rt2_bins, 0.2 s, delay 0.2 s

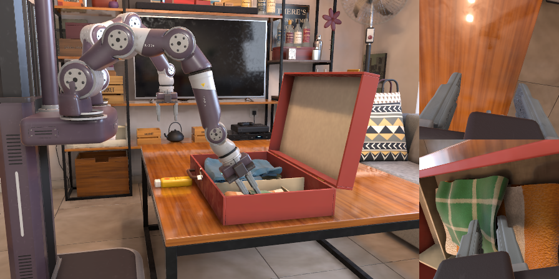R 549 -294 62, 51 -11 -86, -86 0 -51, 22. L 376 399 217, 0 -1 -100, -100 2 0, 70. Base. Camera 171 -1273 423, 24 95 -18, 97 -24 0

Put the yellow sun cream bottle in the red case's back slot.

0 124 128 133 128 128 128 188 128 128 128 128 128 128 66 128 128 128
